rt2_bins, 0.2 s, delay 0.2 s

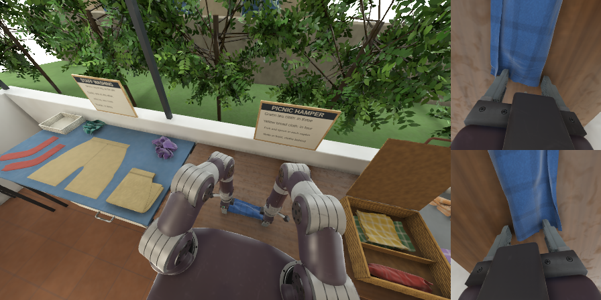R 366 -134 13, 1 -1 -100, 100 -6 1, 67. L 377 110 13, 0 0 -100, -100 4 0, 70. Base. Head 15 48. Camera 19 20 955, 64 17 -74, 26 -97 0

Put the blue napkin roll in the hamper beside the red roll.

0 128 128 128 128 128 128 86 128 128 128 128 128 128 76 128 128 128 128 128
